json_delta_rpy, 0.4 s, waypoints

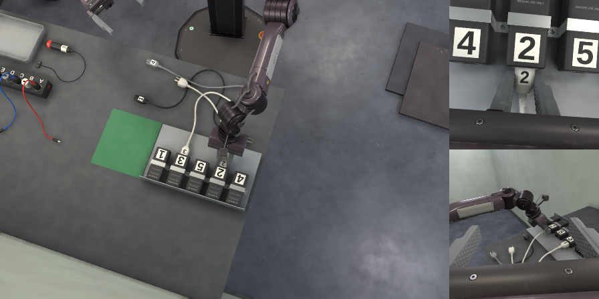R 437 -194 1148, 57 82 -7, 81 -58 -6, 110. L 750 118 858, 44 -8 -90, -18 -98 0, 23. Camera 1061 206 2158, -26 -7 -96, -13 99 -3

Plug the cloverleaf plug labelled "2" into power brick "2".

{"right": {"position": {"x": -6.3, "y": 0.4, "z": 2.8}, "rotation": {"roll": 0.0, "pitch": -0.4, "yaw": 0.1}}, "left": {"position": {"x": -29.1, "y": 4.4, "z": 77.9}, "rotation": {"roll": -0.2, "pitch": -2.9, "yaw": -0.2}, "grip": 0.38}}
